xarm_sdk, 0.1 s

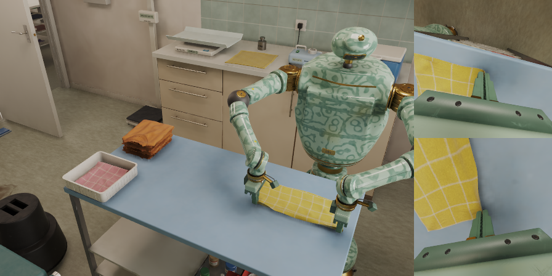R 553 -188 20, -7 0 -100, 100 0 -7, 2. L 552 141 21, -7 -1 -100, 100 1 -7, 2. Base. Camera 1611 196 1001, -74 -42 -52, -49 87 -2
right.set_servo_cartesian([553.1, -188.3, 20.0, -176.2, -0.1, 89.7])
right.set_gripper_position(15)
left.set_servo_cartesian([552.4, 141.3, 20.7, -175.7, 0.7, 90.6])
left.set_gripper_position(15)
base.move(0.0, 0.0, 0.0)

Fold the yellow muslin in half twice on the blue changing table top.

right.set_servo_cartesian([557.9, -188.9, 20.4, -175.9, -0.5, 89.7])
right.set_gripper_position(108)
left.set_servo_cartesian([556.7, 141.6, 20.1, -176.0, 0.3, 90.6])
left.set_gripper_position(108)
